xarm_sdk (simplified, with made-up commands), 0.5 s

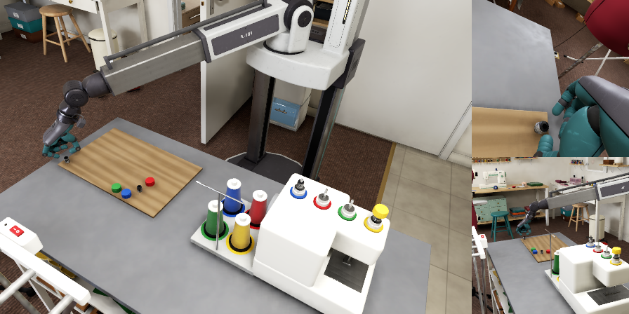R 796 -398 33, -12 6 -99, 88 -46 -13, 14, tips 17 24 104, 17 71 105, 7 36 87, -8 31 78, -18 32 70. Base. Camera 1201 523 798, -65 -39 -65, -56 82 6
arm.set_servo_cartesian([795.5, -397.6, 32.8, -172.3, -0.2, 62.0])
arm.set_gripper_position(132)
arm.move_thumb(16.9, 24.4, 104.0)
arm.move_index(17.3, 71.2, 105.3)
arm.move_middle(6.6, 36.4, 86.6)
arm.move_ring(-8.2, 31.3, 78.0)
arm.move_little(-18.1, 32.3, 70.2)
base.move(0.0, 0.0, 0.0)

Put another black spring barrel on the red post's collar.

arm.set_servo_cartesian([797.1, -397.2, 12.7, -172.4, -0.1, 62.1])
arm.set_gripper_position(119)
arm.move_thumb(16.9, 24.3, 103.9)
arm.move_index(17.4, 70.1, 105.0)
arm.move_middle(5.9, 36.2, 87.4)
arm.move_ring(-8.4, 31.1, 78.4)
arm.move_little(-18.2, 32.1, 71.2)
